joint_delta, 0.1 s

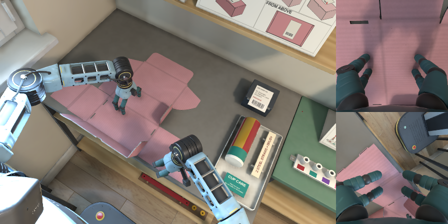R joints 77 44 -83 109 -92 85 99, 421 -109 50, -8 15 -99, -82 56 15, 35, tips 19 -25 110, 19 26 111, -19 26 111, -19 -26 110. L joints 87 33 -99 69 -88 79 36, 571 209 16, 0 0 -100, 100 -1 0, 92, tips 19 54 131, 19 -54 131, -19 -54 131, -19 54 131. Torso joints 604. Base. Camera 182 -206 940, 42 23 -88, 56 -83 5

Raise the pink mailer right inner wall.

R484522511472514476561495t500501499i500498499m500498499r500502499 L491497495497495489502485t500498500i500504502m500500501r500498501 T499
